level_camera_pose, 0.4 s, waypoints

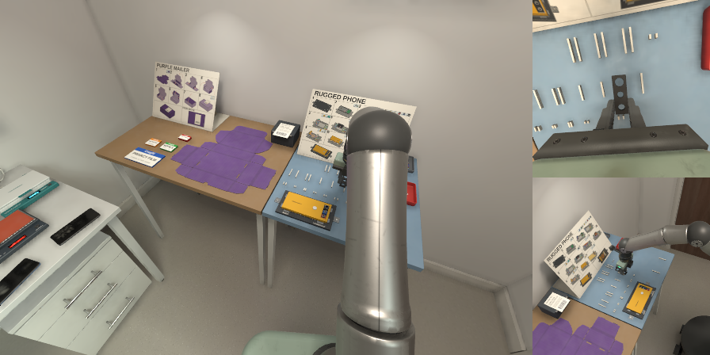R 305 631 615, 4 100 9, 89 1 -46, 23. Base. Camera 691, 0 70 71, 100 0 0
R576658404504600509589501454023 B500500500

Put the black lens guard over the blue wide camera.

R560658381503600508591501458014
